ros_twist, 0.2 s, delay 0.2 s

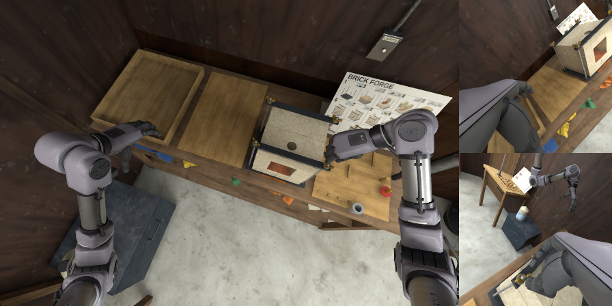R 432 -339 322, 1 0 -100, -5 100 0, 9, tips 15 30 125, 22 63 125, 5 44 74, -11 40 66, -27 38 60. L 450 270 361, 0 0 -100, -86 50 0, 96, tips 15 25 117, 27 -118 116, 5 -119 117, -17 -119 114, -42 -113 95. Base. Head 0 68. Camera 216 0 934, 37 0 -93, 0 -100 0

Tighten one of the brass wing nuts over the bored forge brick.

right_twist: {linear: {x: -0.002, y: 0.002, z: -0.006}, angular: {x: 0.00, y: 0.00, z: 0.04}}
right_gripper: {position: 0.009}
right_thumb: {thumb_x: 0.000, thumb_y: 0.000, thumb_z: 0.000}
right_index: {index_x: 0.000, index_y: 0.000, index_z: 0.000}
right_middle: {middle_x: 0.000, middle_y: 0.000, middle_z: 0.000}
right_ring: {ring_x: 0.000, ring_y: 0.000, ring_z: 0.000}
right_little: {little_x: 0.000, little_y: 0.000, little_z: 0.000}
left_twist: {linear: {x: 0.000, y: 0.000, z: 0.000}, angular: {x: 0.00, y: 0.00, z: 0.00}}
left_gripper: {position: 0.096}
left_thumb: {thumb_x: 0.000, thumb_y: 0.000, thumb_z: 0.000}
left_index: {index_x: 0.000, index_y: 0.000, index_z: 0.000}
left_middle: {middle_x: 0.000, middle_y: 0.000, middle_z: 0.000}
left_ring: {ring_x: 0.000, ring_y: 0.000, ring_z: 0.000}
left_little: {little_x: 0.000, little_y: 0.000, little_z: 0.000}
cmd_vel: {linear: {x: 0.000, y: 0.000}, angular: {z: 0.00}}
head: {pan: 0.00, tilt: 0.00}
